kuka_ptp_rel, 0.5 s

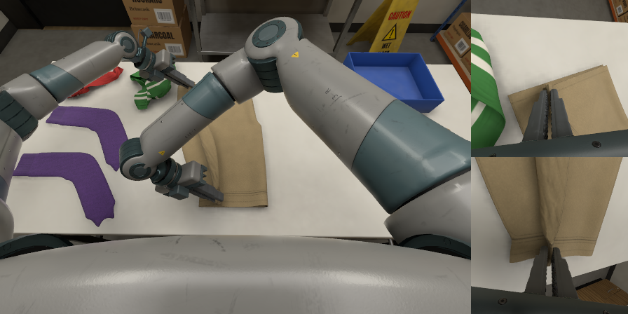R joints 80 -19 -118 99 -83 96 -62, 305 55 834, -7 -57 -82, 5 -82 57, 8. L joints 59 38 -70 74 95 -54 18, 737 175 837, 22 -59 -78, -15 -81 57, 6. Torso joints 752. Base. Head 0 63. Camera 119 3 1457, 45 0 -89, 0 -100 0

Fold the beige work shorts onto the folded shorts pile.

R: PTP_REL {A1 0.72, A2 5.05, A3 1.81, A4 7.36, A5 -6.28, A6 -6.48, A7 2.54}
R: GRIP(7.0)
L: PTP_REL {A1 4.35, A2 -1.60, A3 -5.70, A4 2.30, A5 -10.10, A6 -3.50, A7 12.35}
L: GRIP(7.2)
